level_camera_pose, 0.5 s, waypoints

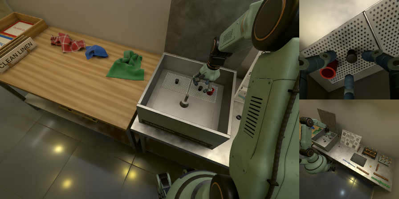R 291 616 475, 2 100 1, -13 -1 99, 50, tips 0 -33 147, 29 17 147, -29 17 147. Base. Head -8 58. Camera 736, 0 85 53, 100 0 0
R573654369502600501487499599050t500500500i500500500m500500500 B500500500 E500500

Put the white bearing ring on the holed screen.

R591626347520592534481470593053t500499500i501501500m499501500
